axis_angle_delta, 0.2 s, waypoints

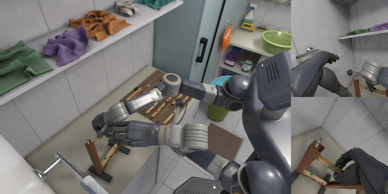R 681 -8 1072, 0 -5 -100, 96 -30 1, 10, tips 16 32 124, 24 57 125, 7 57 125, -10 42 56, -22 41 51. L 511 125 1321, 62 -34 -71, -78 -34 -52, 96, tips 15 12 123, 21 -106 124, 4 -106 125, -13 -107 122, -28 -104 102. Base. Camera 379 486 1852, 13 -70 -70, -98 -18 0

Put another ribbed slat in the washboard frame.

right position: 0.0 0.0 -5.0; rotation: 0.78 -0.63 -0.01 0.1; gripper: 0.0; thumb: 0.0 1.0 -0.3; index: -0.1 -0.5 -0.2; middle: -0.1 -0.6 -0.2; ring: 0.0 0.0 0.0; little: 0.0 0.0 0.0
left position: 0.0 0.0 0.0
base: 0.0 0.0 0.0
